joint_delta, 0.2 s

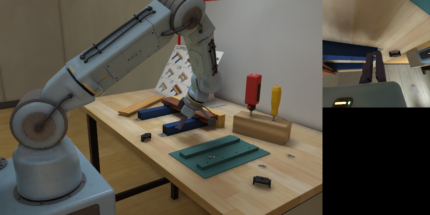R joints 18 50 34 100 -17 56 -130, 540 110 52, -26 37 -89, -82 -57 0, 8. Torso joints 517. Base. Camera -52 -665 431, 52 80 -31, 84 -55 0

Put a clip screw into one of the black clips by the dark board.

R479479499491489514511492 B500500500
